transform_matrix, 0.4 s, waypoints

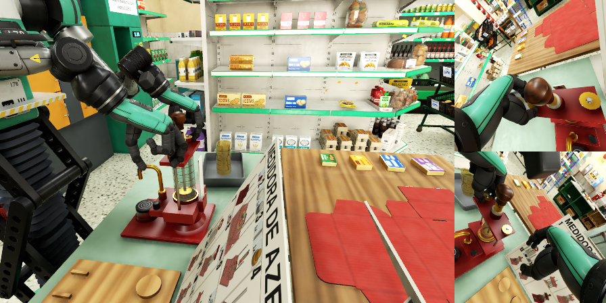R 478 -140 1030, 1 0 -100, 88 48 1, 44, tips 15 17 124, 24 76 125, 6 77 125, -10 40 66, -22 39 60. L 474 58 1007, 0 0 -100, -89 -46 0, 17, tips 14 -30 124, 23 -63 125, 6 -59 122, -10 -40 64, -21 -39 58. Camera 691 -558 1255, -16 90 -41, 99 17 -1
right matrix: -0.477 0.879 0.006 0.478 0.879 0.477 0.001 -0.140 -0.002 0.006 -1.000 1.030; gripper: 0.044; thumb: 0.015 0.017 0.124; index: 0.024 0.076 0.125; middle: 0.006 0.077 0.125; ring: -0.010 0.040 0.066; little: -0.022 0.039 0.060
left matrix: 0.464 -0.886 -0.002 0.474 -0.886 -0.464 0.003 0.058 -0.003 0.001 -1.000 1.007; gripper: 0.017; thumb: 0.014 -0.030 0.124; index: 0.023 -0.063 0.125; middle: 0.006 -0.059 0.122; ring: -0.010 -0.040 0.064; little: -0.021 -0.039 0.058

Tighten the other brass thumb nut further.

right matrix: -0.477 0.879 0.005 0.479 0.879 0.477 0.007 -0.140 0.004 0.007 -1.000 1.031; index: 0.023 0.077 0.125; middle: 0.007 0.077 0.125; ring: -0.010 0.040 0.065; little: -0.021 0.039 0.060
left matrix: 0.378 -0.926 0.006 0.478 -0.926 -0.378 0.006 0.059 -0.003 -0.008 -1.000 1.008; gripper: 0.002; thumb: 0.021 -0.076 0.098; index: 0.020 -0.038 0.114; middle: 0.005 -0.041 0.113; ring: -0.010 -0.040 0.059; little: -0.021 -0.039 0.054
